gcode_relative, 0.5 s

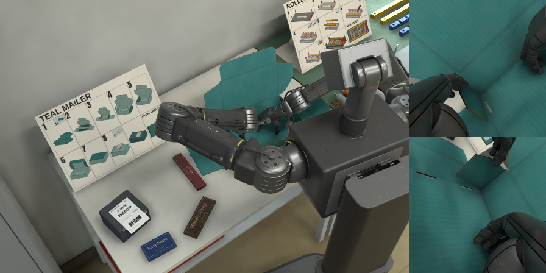R 479 -22 15, 0 0 -100, 69 73 0, 56, tips 13 5 105, 18 74 106, 3 73 105, -10 75 102, -23 75 92. L 452 116 74, -5 0 -100, -100 -2 5, 81, tips 13 31 89, 18 -110 90, 3 -114 89, -11 -111 88, -26 -106 69. Base. Camera -549 598 1391, 61 -22 -76, -39 -92 -5

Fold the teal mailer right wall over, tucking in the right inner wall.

T1 G91 G1 X0.0 Y0.0 Z0.0 A0.0 B0.0 C0.0 S65.5
T1 M100 (thumb) -0.1 -0.9 -0.8
T2 G91 G1 X-3.1 Y-3.1 Z-9.3 A0.1 B-5.1 C2.4 S80.6
T2 M100 (middle) -0.1 3.3 1.4
